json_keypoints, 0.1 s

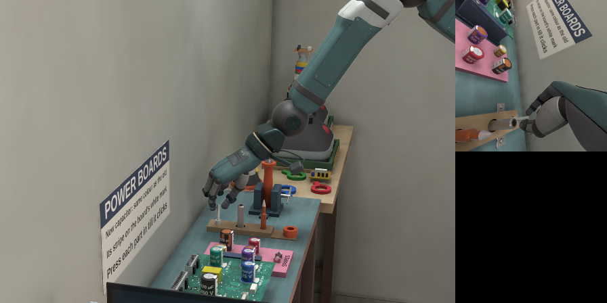R 691 -53 58, 19 -32 -93, 94 33 8, 4, tips 15 32 124, 15 60 126, 6 44 75. Camera 935 1420 657, -17 -94 -31, -99 17 2
{"arm": {"points": [667.8, -14.7, 169.0, 679.4, -56.7, 56.5, 702.4, -48.7, 58.5], "thumb": [14.9, 32.4, 124.3], "index": [15.5, 60.0, 125.9], "middle": [6.4, 43.6, 74.6]}}

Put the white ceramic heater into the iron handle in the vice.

{"arm": {"points": [666.9, -14.8, 164.9, 680.5, -56.0, 52.6, 699.3, -49.5, 54.2], "thumb": [14.9, 36.4, 124.3], "index": [15.5, 56.1, 125.9], "middle": [6.4, 43.5, 74.6]}}
